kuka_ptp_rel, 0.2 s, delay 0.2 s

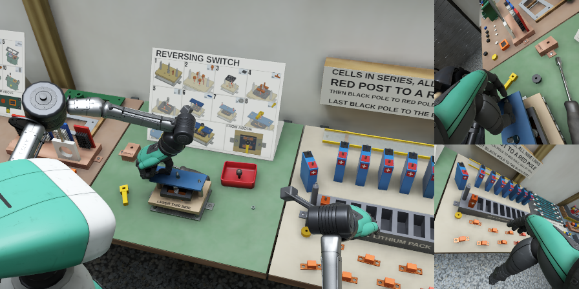R joints 74 65 -39 109 -113 89 -147, 535 -309 1069, 0 0 -100, 100 0 0, 96, tips 15 -12 123, 21 106 124, 4 106 125, -13 107 122, -28 104 102. L joints 125 33 -125 93 108 -108 173, 472 234 948, 0 0 -100, 56 -83 0, 5, tips 18 -32 106, 18 -62 107, 6 -43 74, -10 -40 66, -22 -39 60. Torso joints 224. Base. Camera -41 -550 1926, 50 52 -69, 68 -73 -5

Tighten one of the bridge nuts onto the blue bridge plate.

R: PTP_REL {A1 0.00, A2 0.02, A3 0.01, A4 0.05, A5 0.01, A6 0.01, A7 0.03}
L: PTP_REL {A1 0.02, A2 0.04, A3 0.01, A4 0.06, A5 -0.01, A6 0.00, A7 0.03}
L: GRIP(0.0)
L: SET_thumb({thumb_x 0.0, thumb_y -3.0, thumb_z 0.0})
L: SET_index({index_x 0.0, index_y 3.0, index_z 0.0})
